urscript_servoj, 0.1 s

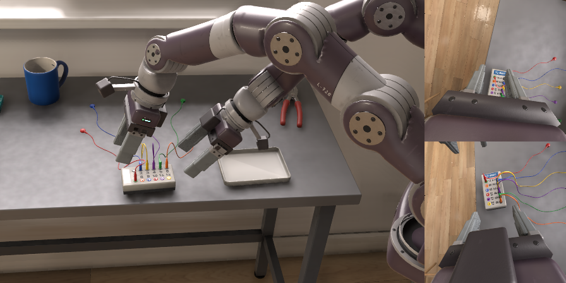R joints -31 60 -3 88 -63 -13 50, 570 171 65, 45 51 -73, 75 -66 0, 75. L joints 4 58 -7 72 157 -43 60, 642 290 122, 25 29 -93, 75 -66 0, 44. Torso joints 668. Camera -28 948 872, 45 -65 -61, -79 -61 6
servoj([-0.5418, 1.0405, -0.0505, 1.5276, -1.1074, -0.2288, 0.8646]) # right
rq_move(53) # right
servoj([0.0696, 1.0131, -0.1269, 1.2611, 2.7366, -0.7534, 1.0494]) # left
rq_move(134) # left
set_torso([0.668])

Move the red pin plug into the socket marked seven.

servoj([-0.5288, 0.9448, -0.0289, 1.6221, -1.0835, -0.2423, 0.8281]) # right
servoj([0.0718, 0.9969, -0.1350, 1.2579, 2.7501, -0.7797, 1.0305]) # left
rq_move(120) # left
